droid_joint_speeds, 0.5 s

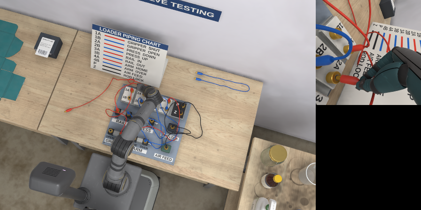R joints 2 24 -9 90 52 53 -122, 576 15 99, 39 -10 -92, 24 97 0, 0, tips 14 33 106, 14 45 106, 6 37 57. Torso joints 494. Base. Camera -35 -222 1957, 28 7 -96, 30 -95 2

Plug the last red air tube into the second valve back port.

[0.01, -0.02, -0.01, 0.01, -0.04, 0.08, 0.07, 1.00, 0.000, 0.000, 0.000, 0.000, 0.000, 0.000, 0.000, 0.000, 0.000, 0.000, 0.000, 0.000, 0.000]
